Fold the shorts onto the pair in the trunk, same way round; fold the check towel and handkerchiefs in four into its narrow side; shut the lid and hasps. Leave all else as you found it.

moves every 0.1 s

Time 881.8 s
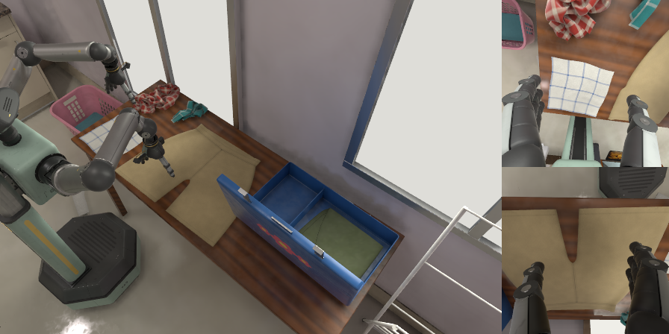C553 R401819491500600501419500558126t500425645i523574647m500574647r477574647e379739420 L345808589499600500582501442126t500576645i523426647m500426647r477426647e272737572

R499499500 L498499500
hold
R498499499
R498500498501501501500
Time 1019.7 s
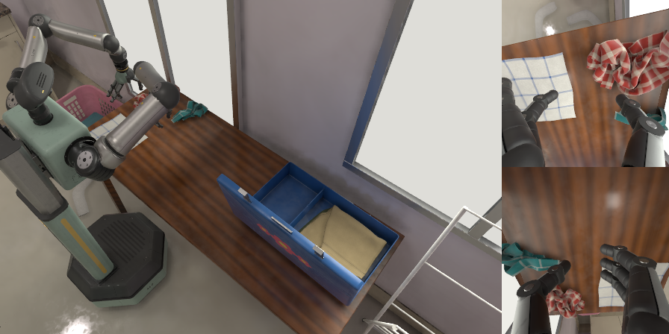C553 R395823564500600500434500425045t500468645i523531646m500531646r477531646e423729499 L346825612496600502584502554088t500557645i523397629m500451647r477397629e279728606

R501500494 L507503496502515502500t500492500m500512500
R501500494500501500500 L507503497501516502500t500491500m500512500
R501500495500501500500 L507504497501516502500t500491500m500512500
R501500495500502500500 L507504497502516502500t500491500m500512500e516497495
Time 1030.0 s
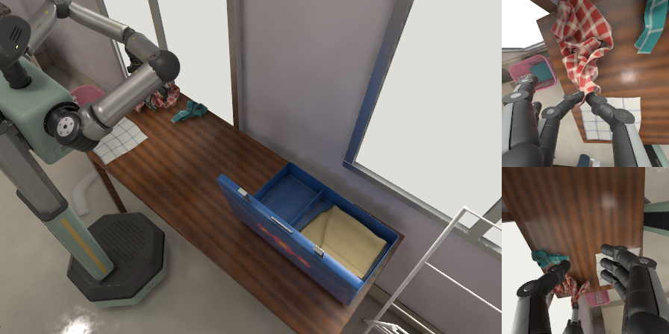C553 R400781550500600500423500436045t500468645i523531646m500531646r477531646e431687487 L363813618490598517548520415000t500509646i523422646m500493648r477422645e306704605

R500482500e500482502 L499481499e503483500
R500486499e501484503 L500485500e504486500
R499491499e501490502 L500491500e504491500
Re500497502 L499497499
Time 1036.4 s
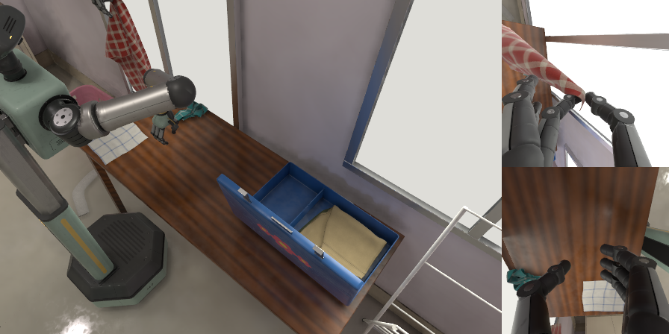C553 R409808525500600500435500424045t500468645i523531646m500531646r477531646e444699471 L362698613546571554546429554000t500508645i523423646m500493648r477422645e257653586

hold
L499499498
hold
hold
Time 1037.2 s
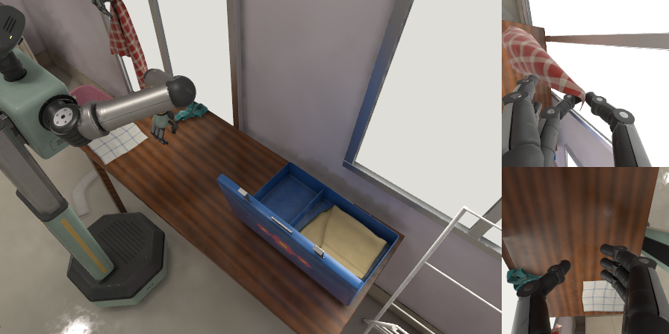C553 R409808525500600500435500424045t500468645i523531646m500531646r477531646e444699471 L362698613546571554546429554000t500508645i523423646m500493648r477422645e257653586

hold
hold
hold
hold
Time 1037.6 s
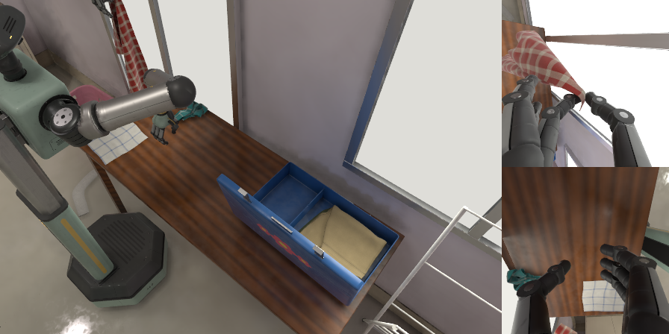C553 R409808525500600500435500424045t500468645i523531646m500531646r477531646e444699471 L362698613546571554546429554000t500508645i523423646m500493648r477422645e257653586

hold
hold
hold
hold
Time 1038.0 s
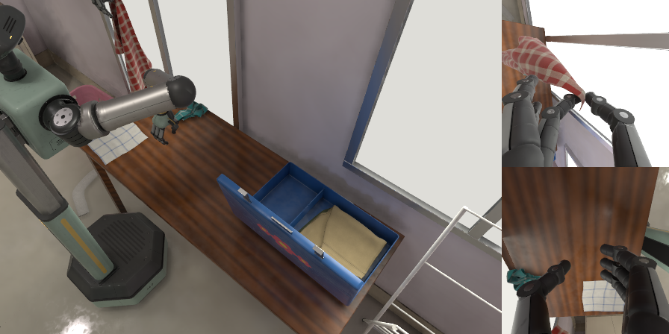C553 R409808525500600500435500424045t500468645i523531646m500531646r477531646e444699471 L362698613546571554546429554000t500508645i523423646m500493648r477422645e257653586

hold
hold
hold
hold
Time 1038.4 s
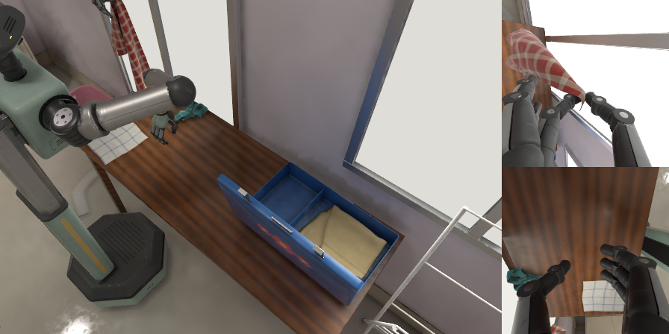C553 R409808525500600500435500424045t500468645i523531646m500531646r477531646e444699471 L362698613546571554546429554000t500508645i523423646m500493648r477422645e257653586

hold
R499498502501500501500 L499498498
R499495506503500503500 L499497496
R499493510504500505500 L500496494
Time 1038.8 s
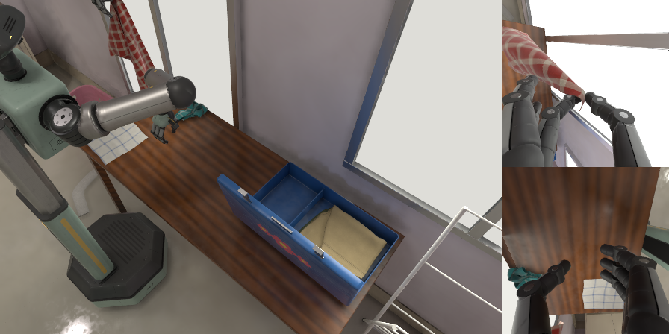C553 R409807526499600502435500424045t500468645i523531646m500531646r477531646e444699470 L362698613546571554546429554000t500508645i523423646m500493648r477422645e257652586

R499491512505499506500 L500496492
R498489516507499508500e502499487 L500495491
R498488520508500510500 L500494490
R499487521509500510500 L500493490
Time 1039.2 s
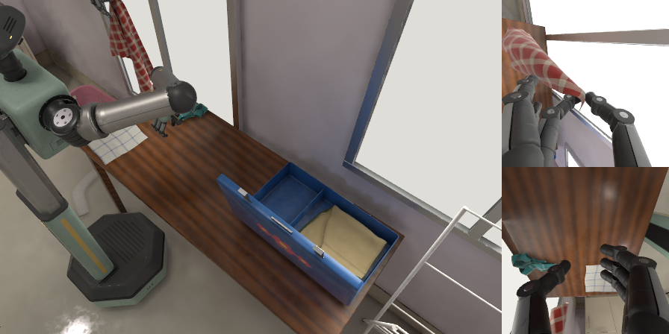C553 R409803534486598512435500424045t500468645i523531646m500531646r477531646e445699464 L362696609546571554546429554000t500508645i523423646m500493648r477422645e258651584

R499487522509500510500 L500494490
R498487521509500510500 L500494490
R498487522509500510500 L499494490500500499500
R498487521509500510500 L499494490
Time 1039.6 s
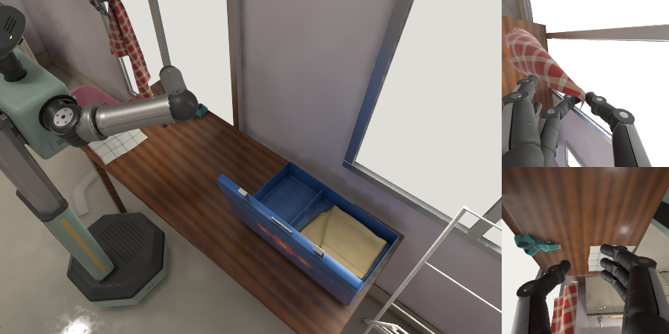C553 R408798543473594523435500424045t500468645i523531646m500531646r477531646e446702459 L363694606546571554546429554000t500508645i523423646m500493648r477422645e258649582

R498487521508500510500 L499494490
R499489518507500509500 L500494491
R499490515507500507500 L500495493
R498493511505500505500 L499497494
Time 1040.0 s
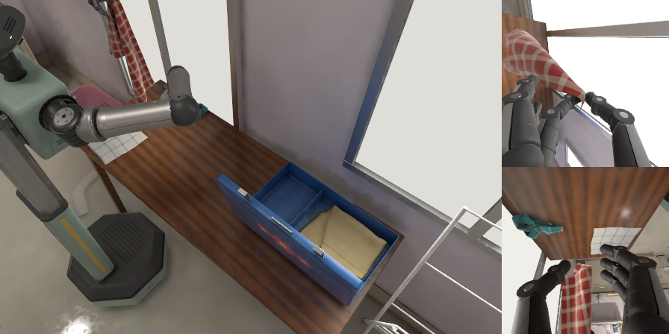C553 R408792553460585534436500424045t500468645i523531646m500531646r477531646e447705457 L363691602546570554545429554000t500508645i523423646m500493648r477422645e259648580

R498495508503500504500 L499497496
R498497504502500502500 L498498498
L498499499
R499499499
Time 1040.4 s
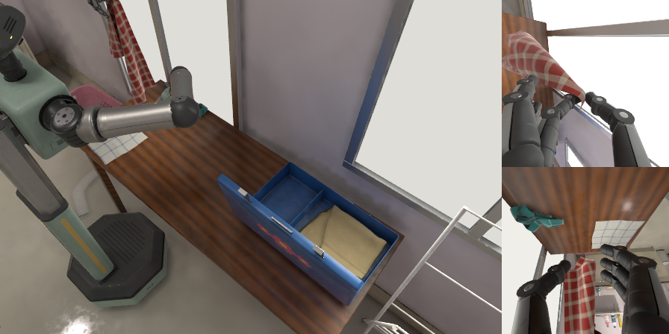C553 R407791555457582537436500423045t500468645i523531646m500531646r477531646e447706457 L363691601546570554545429554000t500508645i523423646m500493648r477422645e259647580

hold
hold
hold
hold
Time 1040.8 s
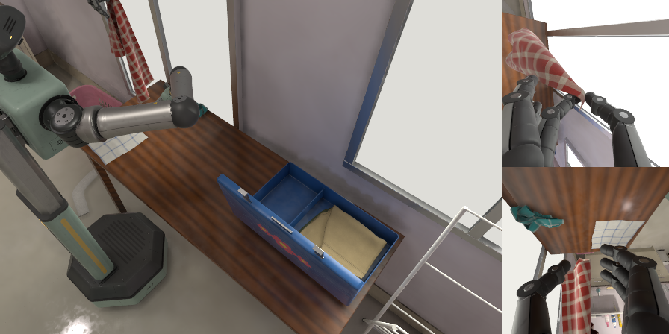C553 R408791555457582537436500424045t500468645i523531646m500531646r477531646e447706456 L363691601546570554545429554000t500508645i523423646m500493648r477422645e259647580

hold
hold
B500499500
B500493500
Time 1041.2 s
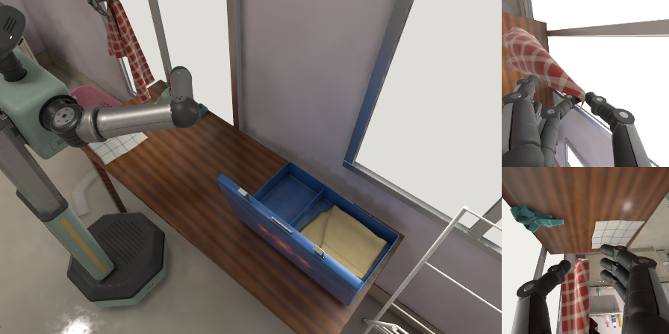C553 R408791555457582537436500424045t500468645i523531646m500531646r477531646e447706456 L363691601546570554545429554000t500508645i523423646m500493648r477422645e259647580

B500482500
B500471500
B500462500
B501454499
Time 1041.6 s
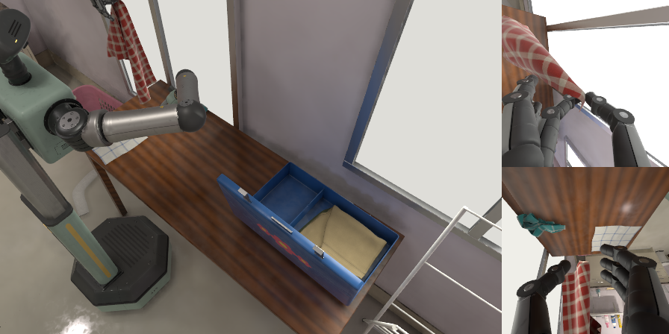C553 R414791550457583537436500423045t500468645i523531646m500531646r477531646e456706449 L369691596547570554545429554000t500508645i523423646m500493648r477422645e269647572

B501447499
B500441499
B500439500
B501440500
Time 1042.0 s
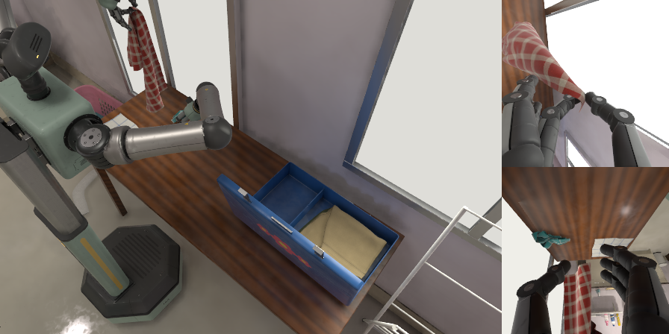C553 R433791533457582537435500424045t500468645i523531646m500531646r477531646e475706432 L389691580546571554546429554000t500508645i523423646m500493648r477422645e288647556

B501441499
B500445499
B500448499
B500456500
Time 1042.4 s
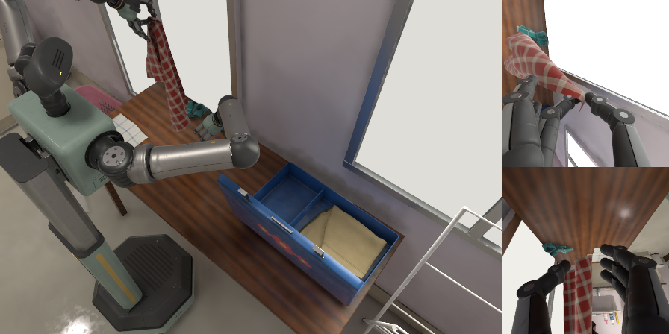C553 R456791514457582537435500424045t500468645i523531646m500531646r477531646e494706416 L412691560546570554546429553000t500508645i523423646m500493648r477422645e307647540

B500465500
B500473500
B501485500
hold
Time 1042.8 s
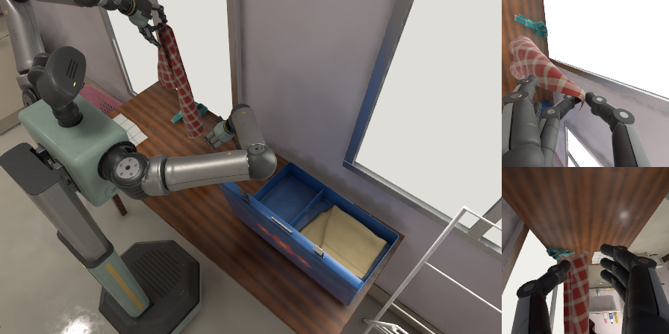C553 R465791506457582537435500424045t500468645i523531646m500531646r477531646e503706409 L421690552546570554546429553000t500508645i523423646m500493648r477422645e316648533

hold
hold
hold
hold
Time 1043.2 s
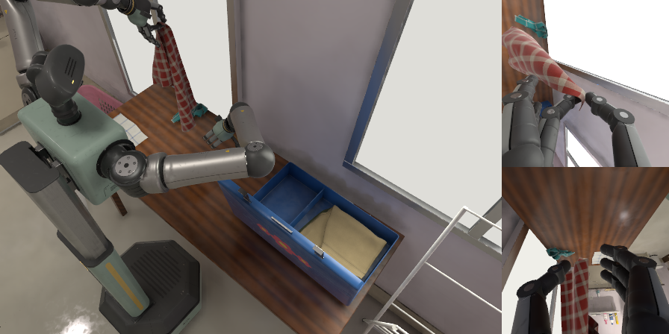C553 R464791508457582537435500424045t500468645i523531646m500531646r477531646e503706409 L420691554547570554546429554000t500508645i523423646m500493648r477422645e316647533

hold
hold
hold
hold
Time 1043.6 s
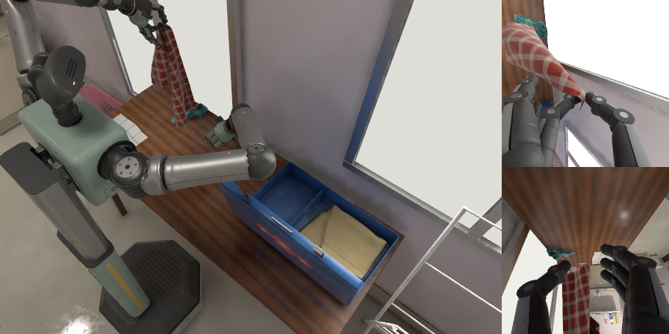C553 R465791507457582537435500424045t500468645i523531646m500531646r477531646e503706408 L421691553546570554546429553000t500508645i523423646m500493648r477422645e317647533

hold
hold
hold
hold
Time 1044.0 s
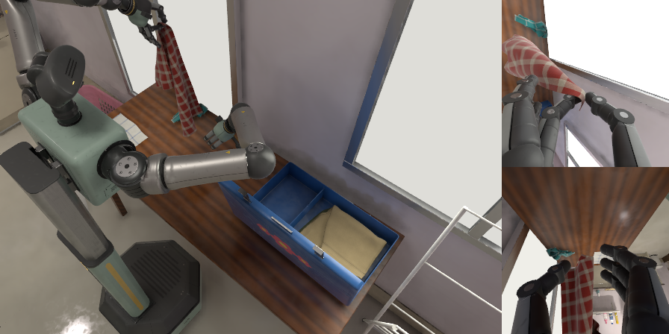C553 R464791507457582537435500424045t500468645i523531646m500531646r477531646e503706408 L420691553547570554546429554000t500508645i523423646m500493648r477422645e316647533

hold
hold
hold
hold
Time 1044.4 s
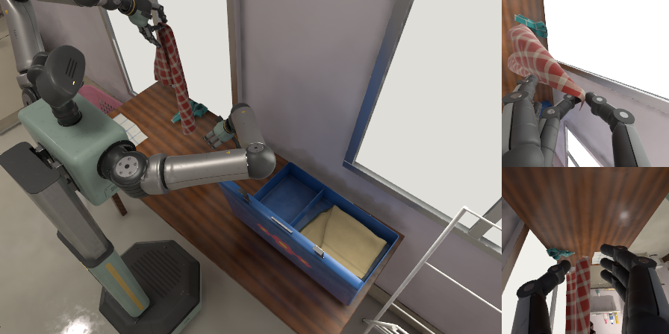C553 R465791507457582537435500424045t500468645i523531646m500531646r477531646e503706408 L420691553547570554546429554000t500508645i523423646m500493648r477422645e316647533

hold
hold
hold
hold
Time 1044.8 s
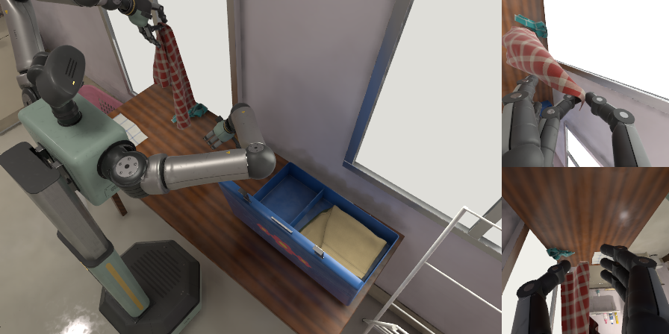C553 R465791507457582537435500424045t500468645i523531646m500531646r477531646e503706408 L420691553547570554546429554000t500508645i523423646m500493648r477422645e316647533

hold
hold
hold
hold
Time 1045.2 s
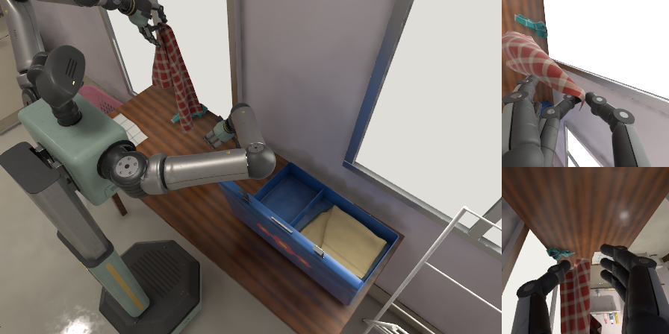C553 R465791507457582537435500424045t500468645i523531646m500531646r477531646e503706408 L420691553547570554546429554000t500508645i523423646m500493648r477422645e316647533

hold
hold
hold
hold
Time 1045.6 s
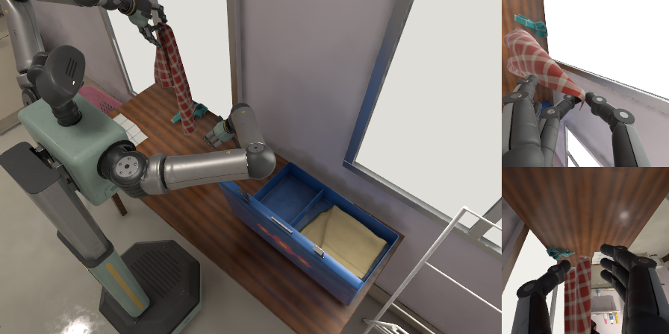C553 R465791507457582537435500424045t500468645i523531646m500531646r477531646e503706408 L420691553547570554546429554000t500508645i523423646m500493648r477422645e316647533

hold
hold
hold
hold
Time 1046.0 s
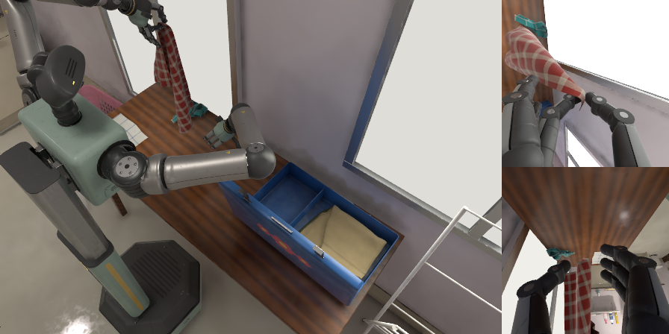C553 R465791507457582537435500424045t500468645i523531646m500531646r477531646e503706408 L420691553547570554546429554000t500508645i523423646m500493648r477422645e316647533

hold
hold
hold
hold
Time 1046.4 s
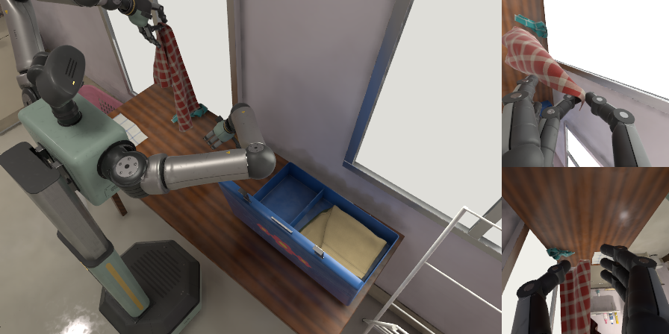C553 R465791507457582537435500424045t500468645i523531646m500531646r477531646e503706408 L420691553547570554546429554000t500508645i523423646m500493648r477422645e316647533

hold
hold
hold
hold
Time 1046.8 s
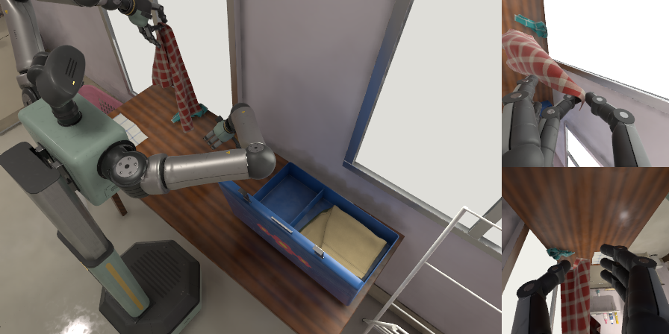C553 R465791507457582537435500424045t500468645i523531646m500531646r477531646e503706408 L420691553547570554546429554000t500508645i523423646m500493648r477422645e316647533

hold
hold
hold
hold
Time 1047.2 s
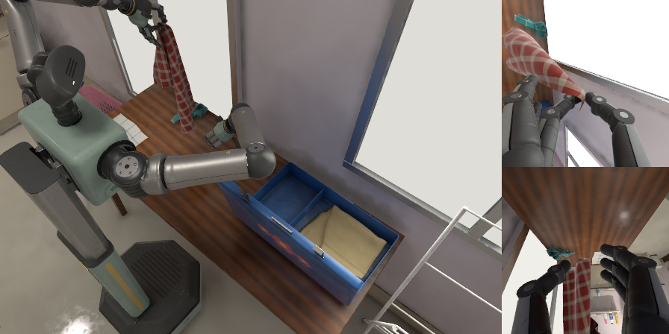C553 R465791507457582537435500424045t500468645i523531646m500531646r477531646e503706408 L420691553547570554546429554000t500508645i523423646m500493648r477422645e316647533

hold
hold
hold
hold
